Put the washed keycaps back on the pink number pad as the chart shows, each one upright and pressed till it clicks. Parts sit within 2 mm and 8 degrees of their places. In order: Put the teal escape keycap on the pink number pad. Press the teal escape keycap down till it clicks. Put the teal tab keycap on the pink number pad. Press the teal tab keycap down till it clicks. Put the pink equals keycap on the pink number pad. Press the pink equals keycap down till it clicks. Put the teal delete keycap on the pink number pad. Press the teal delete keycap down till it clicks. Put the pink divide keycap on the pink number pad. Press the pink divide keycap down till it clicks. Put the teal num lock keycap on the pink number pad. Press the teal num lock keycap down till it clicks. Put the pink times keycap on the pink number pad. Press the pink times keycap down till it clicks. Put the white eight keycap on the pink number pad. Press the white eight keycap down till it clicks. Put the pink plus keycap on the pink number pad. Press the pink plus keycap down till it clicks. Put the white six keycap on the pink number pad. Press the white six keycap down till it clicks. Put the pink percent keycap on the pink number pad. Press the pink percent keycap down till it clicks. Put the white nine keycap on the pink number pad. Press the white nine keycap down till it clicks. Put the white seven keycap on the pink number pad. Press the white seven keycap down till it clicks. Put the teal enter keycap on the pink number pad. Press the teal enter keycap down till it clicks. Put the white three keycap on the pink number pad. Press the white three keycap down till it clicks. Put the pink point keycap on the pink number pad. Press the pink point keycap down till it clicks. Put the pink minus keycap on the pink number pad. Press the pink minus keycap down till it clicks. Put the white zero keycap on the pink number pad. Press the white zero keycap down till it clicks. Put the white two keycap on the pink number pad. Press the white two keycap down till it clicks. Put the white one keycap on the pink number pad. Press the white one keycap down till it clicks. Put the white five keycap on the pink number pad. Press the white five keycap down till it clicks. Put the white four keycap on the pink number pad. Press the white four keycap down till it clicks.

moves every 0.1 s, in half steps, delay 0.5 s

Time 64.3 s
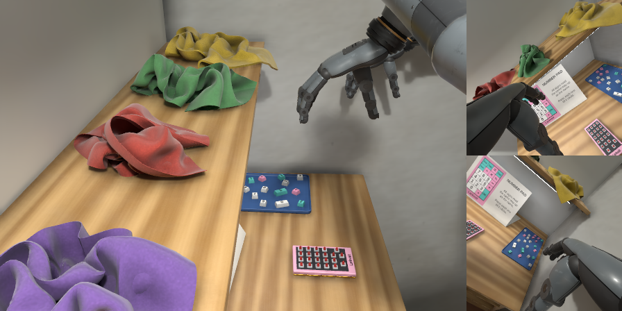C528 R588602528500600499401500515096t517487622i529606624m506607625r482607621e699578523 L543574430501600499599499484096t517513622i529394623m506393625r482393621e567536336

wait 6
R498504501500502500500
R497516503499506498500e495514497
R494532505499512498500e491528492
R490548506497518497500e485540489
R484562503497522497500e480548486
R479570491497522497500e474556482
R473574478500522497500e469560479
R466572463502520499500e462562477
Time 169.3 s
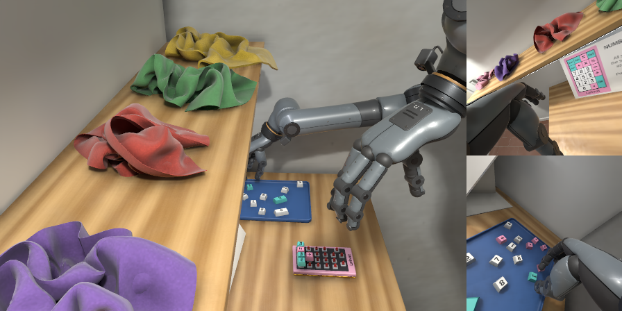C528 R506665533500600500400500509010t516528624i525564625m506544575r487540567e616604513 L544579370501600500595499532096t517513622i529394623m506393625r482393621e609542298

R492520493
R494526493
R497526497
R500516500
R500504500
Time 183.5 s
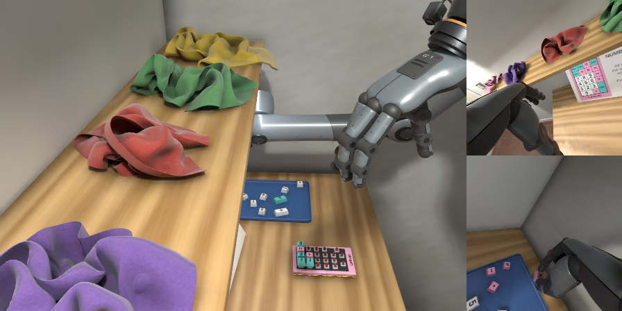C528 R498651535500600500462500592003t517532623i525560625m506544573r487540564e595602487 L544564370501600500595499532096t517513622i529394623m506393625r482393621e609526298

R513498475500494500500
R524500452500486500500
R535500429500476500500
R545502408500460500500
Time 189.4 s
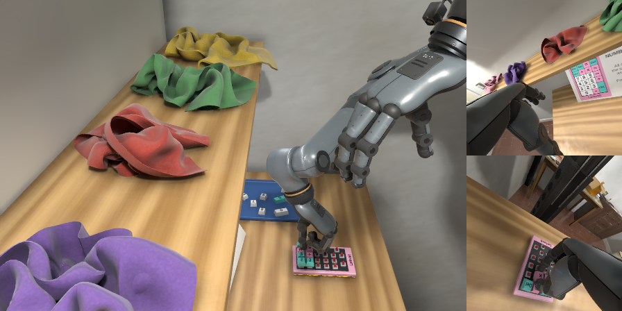C528 R539666450479598503590520462004t517531623i525559625m506544573r487540564e591586504 L544564370501600500595499532096t517513622i529394623m506393625r482393621e609527298

Rt500498500i500503501
Ri500503501
hold
R498492500500500490500
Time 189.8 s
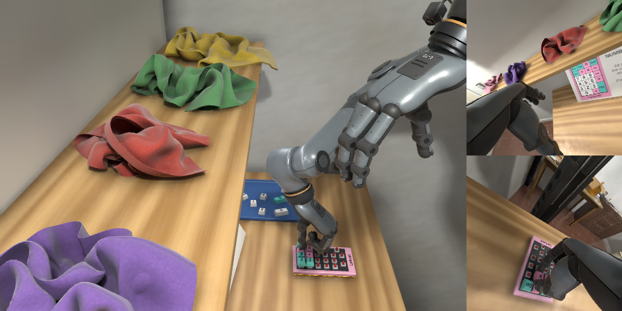C528 R539666450479598503590520462007t516529623i525561624m506544573r487540564e591586504 L544564370501600500595499532096t517513622i529394623m506393625r482393621e609527298

R496482501497500470500
R498478498494500452500t501500500
R507484494492500438500t501501500m500500501r500500501
R511494494493500448500t500501500r500500502e450504439
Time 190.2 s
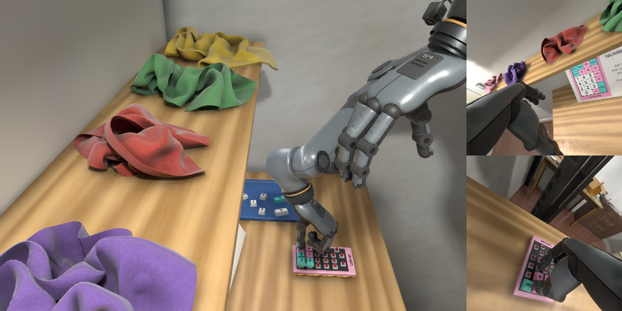C528 R539666450479598503590520462010t516527623i525563625m506544573r487540564e591586504 L544564370501600500595499532096t517513622i529394623m506393625r482393621e609527298

R505506497496500474500t500501500m500500502e468496466
R502520500
R502530500
R504530501
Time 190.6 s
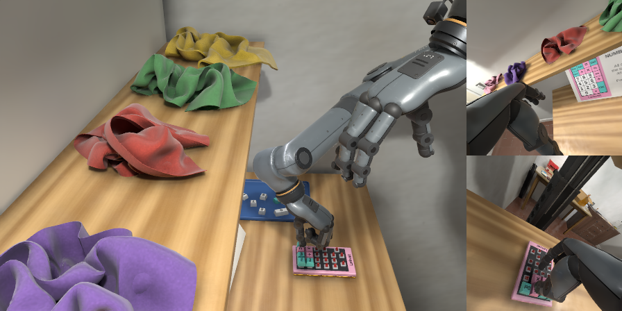C528 R540663449504600499592496462011t517527623i525565625m506544573r487540564e582587495 L544564370501600500595499532096t517513622i529394623m506393625r482393621e609527298

R506528501t499498501
hold
Rt498496502
Rt498494502
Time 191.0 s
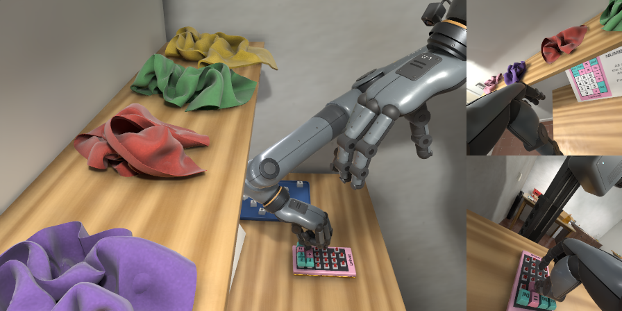C528 R541664449522598497590479462009t518529623i525565625m506544575r487540566e578587490 L544564369501600500595499532096t517513622i529394623m506393625r482393621e609526298

R512512499t497493503
R512488499t497492503
R508474500500500510500t497493502
R504472501503500534500
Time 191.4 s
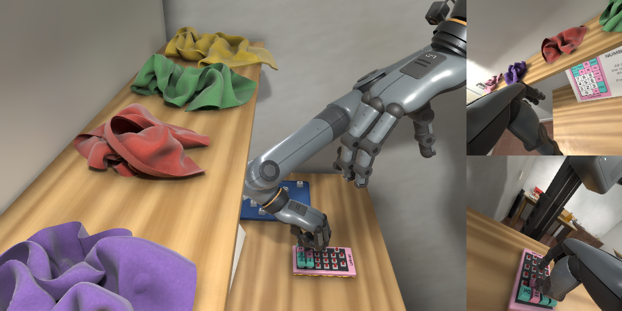C528 R540665449520598498591480462006t518532622i525565625m506544575r487540566e578587489 L544564369501600500595500532096t517513622i529394623m506393625r482393621e609526298

R506478501505500540500t501501499e535470564
R508488500501500522500t502503499
Rt501504499
hold
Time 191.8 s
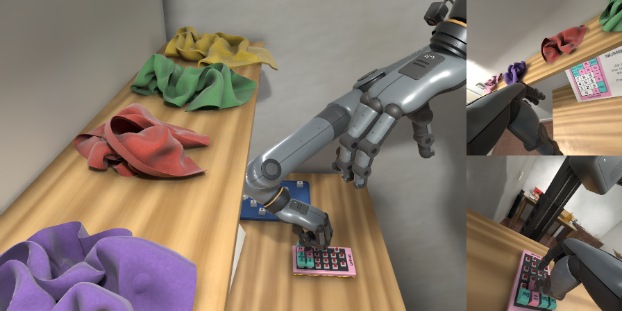C528 R541663449520598498591480462012t516526625i525565625m506544575r487540566e580586493 L544565370501600500595499532096t517513622i529394623m506393625r482393621e609527298

hold
hold
hold
R500498498502502502500
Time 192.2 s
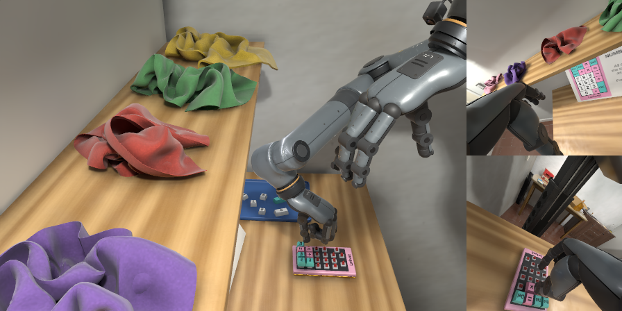C528 R542659449499600500593501462012t516526624i525565625m506544575r487540566e584582502 L545564370501600500595500532096t517513622i529394623m506393625r482393621e609527298

R491500498505508503500
R483502496506516507500e505510495
R472500494508524510500e510518492
R466500493513534512500e510522490
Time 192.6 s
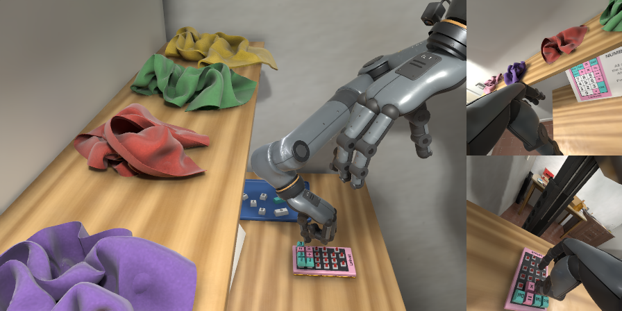C528 R541659449500600500593500462010t516528624i525565625m506544575r487540566e584582502 L544564370501600500595499532096t517513622i529394623m506393625r482393621e609527298

R460498495516544515500e512524489
R452496496516554517500e516528488
R445494500514564517500e519532485
R442492507514574517500e525534482
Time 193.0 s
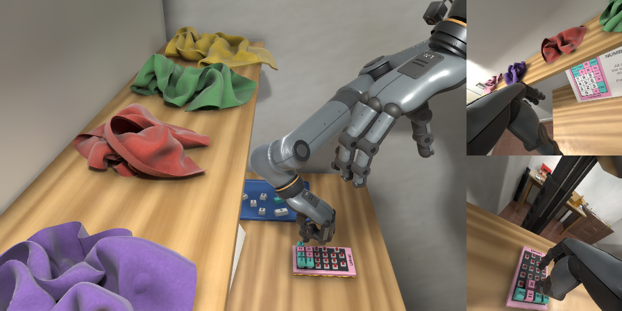C528 R539659448497600503589504455010t516528624i525565625m506544575r487540566e585584501 L544564370501600500595499532096t517513622i529394623m506393625r482393621e609526298

R440490515512582518500e529536481
R440488526508590519500e533538481
R443488537506598517500e536538480
R446488551501604516500e538536477
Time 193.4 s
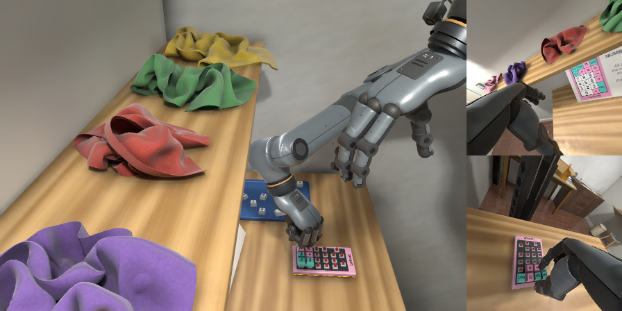C528 R529659448490598517566519428010t516528624i525565625m506544575r487540566e588590498 L544564370501600500595499532096t517513622i529394623m506393625r482393621e609527298

R451490564499608515500e542536476
R460494578495608515500e544536476
R469498591493608516500e546534476
R481500600491608516500e546530476
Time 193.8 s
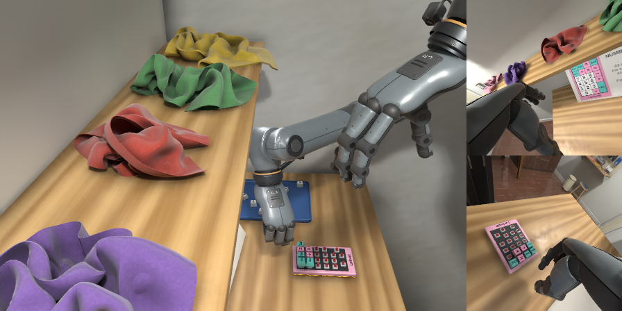C528 R516656452495595531508531405010t516528624i525565625m506544575r487540566e594598493 L544564370501600500595499532096t517513622i529394623m506393625r482393621e609526298

R495502606491604516500e546528476
R506506611491598516500e546524476
R516508611493590516500e544520476
R526508607495582515500
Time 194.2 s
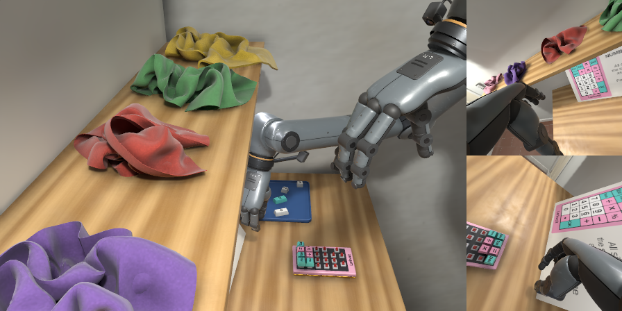C528 R506655469511596525428525435010t516528624i525565625m506544575r487540566e603605488 L544564370501600500595499532096t517513622i529394623m506393625r482393621e609526298

R532510599495572515500
R536510588497564515500
R535508576499554513500
R530506561500542510500
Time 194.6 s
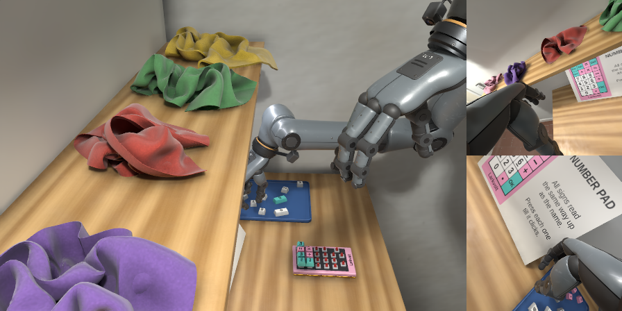C528 R506655489513599509401514493010t516528624i525565625m506544575r487540566e612611483 L544564370501600500595499532096t517513622i529394623m506393625r482393621e609526298

R524504546502530508500
R517504529501518504500
R509502512500508502500
R503500503
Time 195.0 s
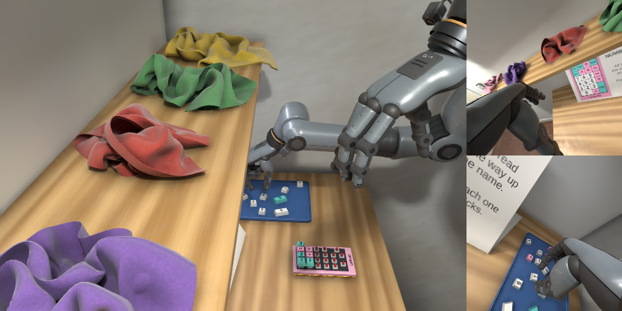C528 R512657509505600500410504543010t516528624i525565625m506544575r487540566e619613478 L544564370501600500595499532096t517513622i529394623m506393625r482393621e609526298

hold
hold
hold
R496514499
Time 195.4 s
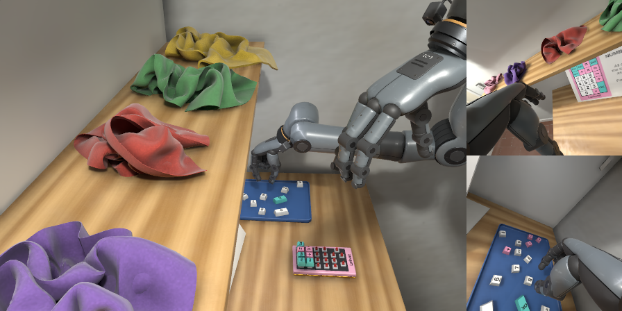C528 R516658518500600500420500560010t516528624i525565625m506544575r487540566e622614477 L544564370501600500595499532096t517513622i529394623m506393625r482393621e609526298

R490532500
R492546500
R498552498
R500544498
R500528500
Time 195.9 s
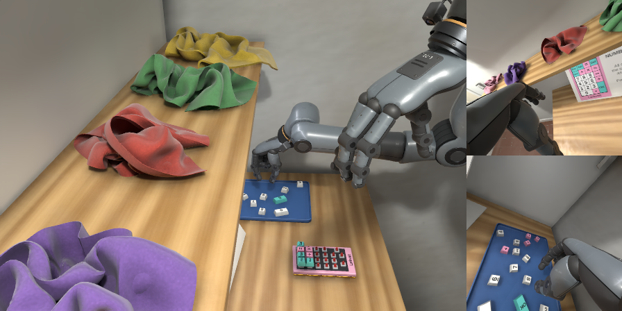C528 R516659518500600500420500560010t516528624i525565625m506544575r487540566e621614476 L544564370501600500595499532096t517513622i529394623m506393625r482393621e609526298

R502514500
hold
R500500500
hold
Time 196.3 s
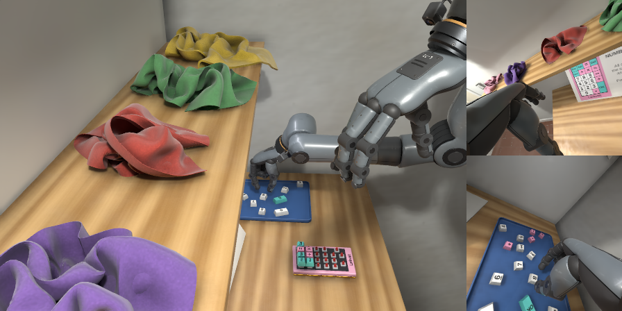C528 R515668518500600500420500560010t516528624i525565625m506544575r487540566e619614475 L544564370501600500595499532096t517513622i529394623m506393625r482393621e609526298

hold
hold
Rt500506500i499494500
hold
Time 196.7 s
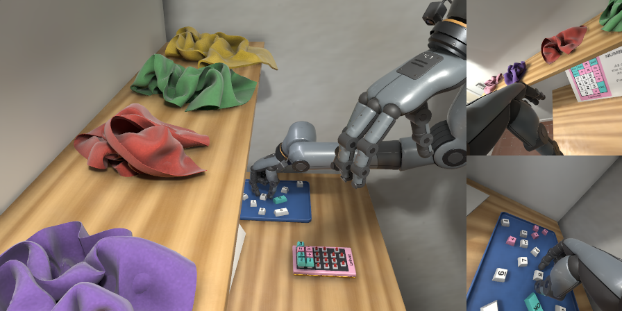C528 R515671518500600500420500560010t516528624i525565625m506544575r487540566e619614475 L544564370501600500595499532096t517513622i529394623m506393625r482393621e609526298

Rt500506500i499493500
Ri500495500
Rt501503499i500497499m500500499
Rm500500498r500500499
Rr500500498
Rm500500498
hold
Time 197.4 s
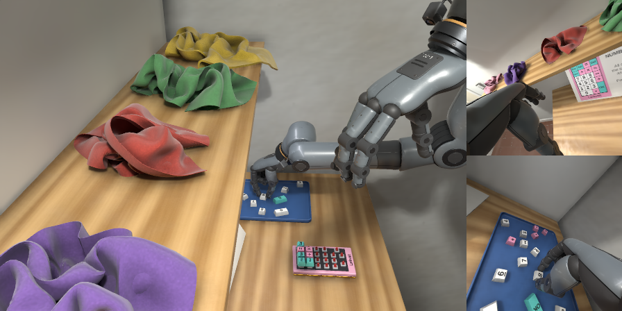C528 R515671518500600500420500560002t516533624i525559626m506544575r487540566e619614475 L544564370501600500595499532096t517513622i529394623m506393625r482393621e609526298

hold
R500494500
R500482500
R502474498500496500500
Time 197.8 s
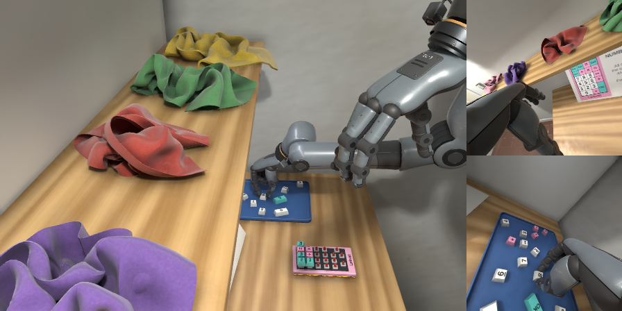C528 R515671518500600500420500560002t516533624i525560625m506544572r487540564e619614475 L544564370501600500595499532096t517513622i529394623m506393625r482393621e609526298

R504478491500488500500e516498515
R510480471500474500500e529496520
R519478449500458500500e546496525
R528476422500440500500
R535480400500426498500
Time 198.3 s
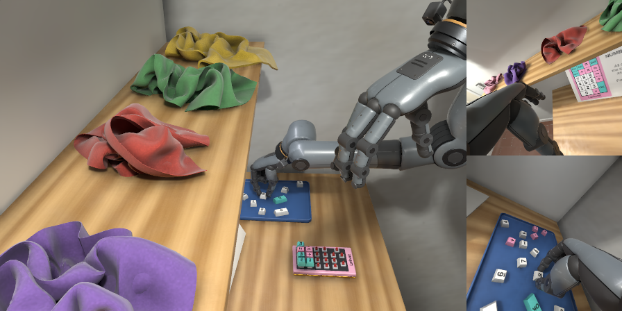C528 R515668518500600500419500559002t516533624i525560625m506544572r487540564e620614476 L544564370501600500595499532096t517513622i529394623m506393625r482393621e609526298

R539484387498418498500
R541488380498414498500
R543492378498412498500
R543496378498412498500
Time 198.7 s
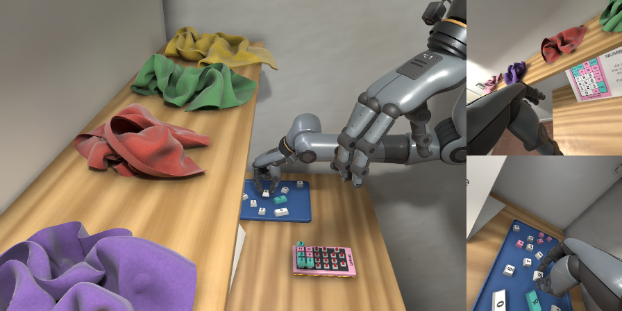C528 R518664510500600501408500539002t516533624i525560625m506544572r487540564e629613481 L544565370501600500595499532096t517513622i529394623m506393625r482393621e609527298

R541500380498414498500
R541502380498414498500
R539504387498420498500
R534506402498430498500e456490516
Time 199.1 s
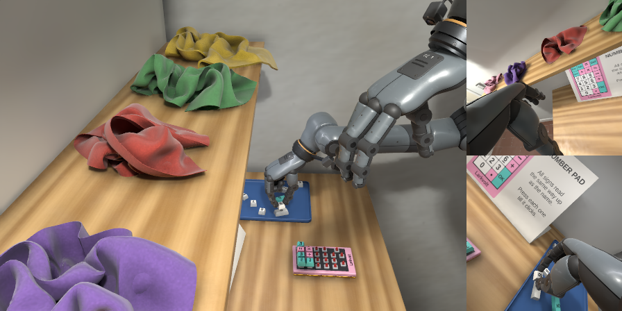C528 R528661482500600501404501471002t516533624i525560625m506544572r487540564e639607492 L544564370501600500595499532096t517513622i529394623m506393625r482393621e609527298

R525506427498446498500
R516506451498466498500
R507504476498482498500
R502502491
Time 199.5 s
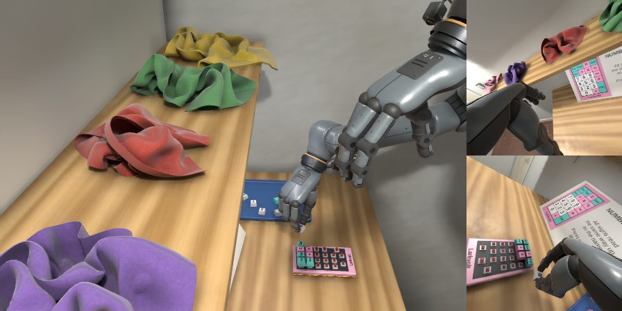C528 R536661460500600501434501425002t516533624i525560625m506544572r487540564e633602502 L544564370501600500595499532096t517513622i529394623m506393625r482393621e609527298

R502500498500498500500
hold
hold
R498506502498504500500
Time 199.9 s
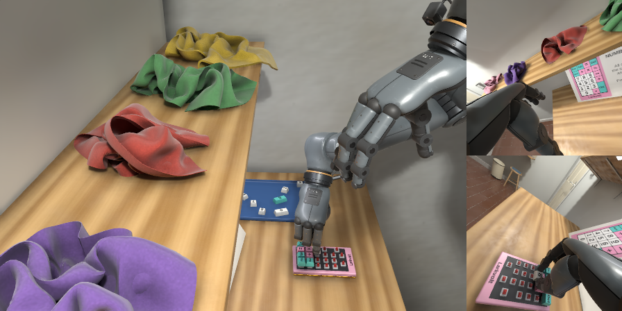C528 R541662446500600501463501407002t516533624i525560625m506544572r487540564e627601502 L544564369501600500595499532096t517513622i529394623m506393625r482393621e609526298

R498514502
R500516502500504500500
R500514500
hold
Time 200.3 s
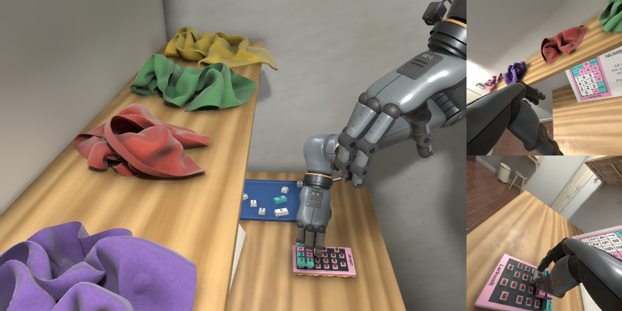C528 R541662445500600501465501406002t516533624i525560625m506544572r487540564e627601502 L544564370501600500595499532096t517513622i529394623m506393625r482393621e609526298

R500502500
hold
hold
Rt500501500i500498500
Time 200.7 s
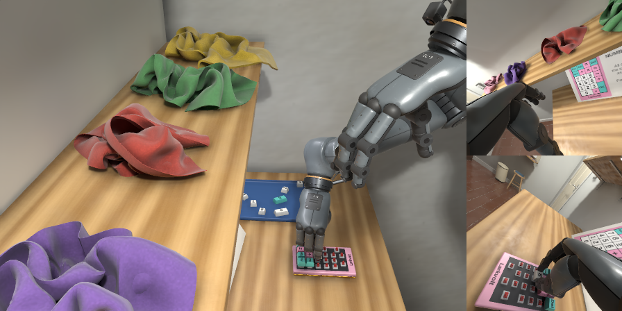C528 R541665445500600500462500407002t516533624i525560625m506544572r487540564e628602501 L544564370501600500595499532096t517513622i529394623m506393625r482393621e609526298

Rt500499500i500499500
Ri500501500
Rt500498500i500502500
Rt500498500i500503500
